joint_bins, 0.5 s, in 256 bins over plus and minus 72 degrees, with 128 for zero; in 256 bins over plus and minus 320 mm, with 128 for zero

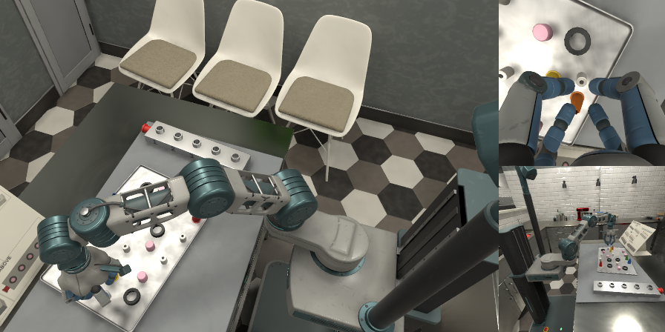R joints 6 -44 46 55 0 79 -17, 619 297 93, 0 0 -100, 56 83 0, 33, tips 0 -26 158, 26 0 158, 0 26 158, -26 0 158. Torso joints 584. Base. Camera 228 496 993, 13 -59 -79, -96 -28 5

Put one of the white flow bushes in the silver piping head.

134 121 134 133 128 117 129 41 128 130 128 126 128 128 128 126 128 130 128 128 128 128 128 128
